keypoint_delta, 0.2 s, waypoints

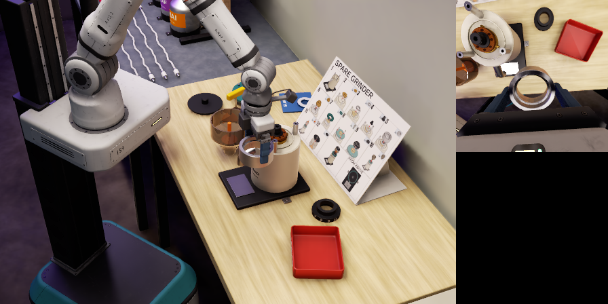R 75 1095 1317, 1 100 1, 36 0 -93, 89. Base. Camera 1343, 0 64 76, 100 0 0

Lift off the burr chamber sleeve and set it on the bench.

R483534463502501489495500507 B500500500
